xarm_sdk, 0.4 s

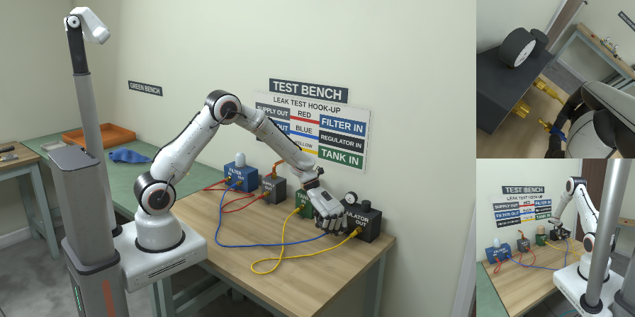R 643 -247 39, -4 2 -100, 12 -99 -2, 0, tips 24 52 154, 26 82 156, 9 64 89, -15 61 80, -31 60 72. Base. Camera -395 -1084 874, 55 75 -37, 80 -60 -3
arm.set_servo_cartesian([642.7, -247.2, 38.7, -178.6, 2.1, 7.0])
arm.set_gripper_position(0)
arm.move_thumb(24.1, 51.9, 154.0)
arm.move_index(25.7, 81.6, 156.0)
arm.move_middle(9.3, 64.2, 89.0)
arm.move_ring(-14.6, 61.2, 79.8)
arm.move_little(-31.2, 59.6, 72.5)
base.move(0.0, 0.0, 0.0)

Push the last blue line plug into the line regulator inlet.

arm.set_servo_cartesian([654.3, -245.2, 33.6, -179.3, 1.8, 7.1])
arm.move_thumb(26.2, 67.0, 146.6)
arm.move_index(28.0, 66.9, 148.7)
arm.move_middle(9.3, 64.2, 88.9)
arm.move_ring(-15.0, 61.7, 79.4)
arm.move_little(-30.5, 59.6, 72.4)
